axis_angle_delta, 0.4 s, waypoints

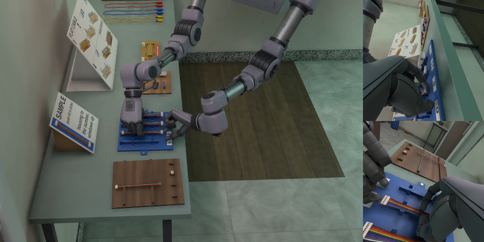R 681 -74 18, -9 11 -99, 86 50 -2, 0, tips 15 34 109, 22 55 111, 5 44 65, -12 42 57, -28 39 52. L 631 8 28, 53 -51 -68, 52 83 -22, 12, tips 15 -26 125, 22 -64 125, 5 -43 74, -11 -40 66, -27 -38 59. Base. Camera 1659 852 1146, -62 -47 -62, -61 79 1

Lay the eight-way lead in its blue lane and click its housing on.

right position: 0.0 0.0 -0.1; rotation: 0.32 0.72 0.62 0.1; gripper: 0.0; thumb: 0.2 0.4 -0.2; index: 0.0 -0.5 -0.3; middle: 0.0 0.0 0.0; ring: 0.0 0.0 0.0; little: 0.0 0.0 0.0
left position: 1.0 -1.0 0.4; rotation: -0.38 -0.85 0.36 0.9; gripper: 1.4; thumb: 0.0 0.0 0.0; index: 0.0 -0.4 0.2; middle: 0.0 0.0 0.0; ring: 0.0 0.0 0.0; little: 0.0 0.0 0.0
base: 0.0 0.0 0.0
